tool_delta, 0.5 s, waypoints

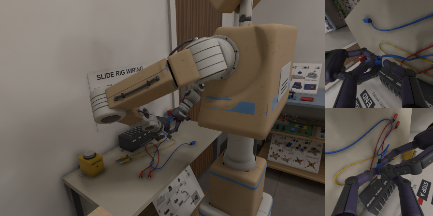R -8 455 948, -64 70 -31, -62 -71 -33, 6, tips 0 -11 145, 0 12 146. L -12 451 926, 28 61 74, -61 71 -35, 19, tips 0 18 146, 0 -18 147. Base. Camera 550, -2 32 95, 100 6 0

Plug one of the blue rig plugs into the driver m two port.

R500500500500500500494t500522489i500465479 L501500507500500500481t500487496i500518494 B500500500
